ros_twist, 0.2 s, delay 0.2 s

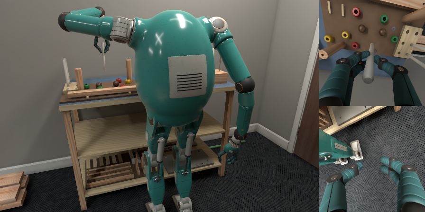R -99 -324 413, 30 13 -94, -24 -95 -21, 39, tips 0 -29 145, 12 28 147, -12 28 147. L 471 308 1051, 0 1 -100, -11 99 1, 4, tips 0 11 145, 12 -12 147, -12 -8 146. Base. Camera -1058 403 1237, 89 -28 -37, -31 -95 -1

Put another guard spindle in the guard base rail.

right_twist: {linear: {x: 0.000, y: 0.000, z: 0.000}, angular: {x: 0.00, y: 0.00, z: 0.00}}
right_gripper: {position: 0.040}
right_thumb: {thumb_x: 0.000, thumb_y: 0.000, thumb_z: 0.000}
right_index: {index_x: 0.000, index_y: 0.000, index_z: 0.000}
right_middle: {middle_x: 0.000, middle_y: 0.000, middle_z: 0.000}
left_twist: {linear: {x: -0.064, y: -0.276, z: 0.034}, angular: {x: 0.00, y: 0.00, z: -0.30}}
left_gripper: {position: 0.000}
left_thumb: {thumb_x: 0.000, thumb_y: 0.000, thumb_z: 0.000}
left_index: {index_x: 0.000, index_y: 0.000, index_z: 0.000}
left_middle: {middle_x: 0.000, middle_y: 0.000, middle_z: 0.000}
cmd_vel: {linear: {x: 0.000, y: 0.000}, angular: {z: 0.00}}
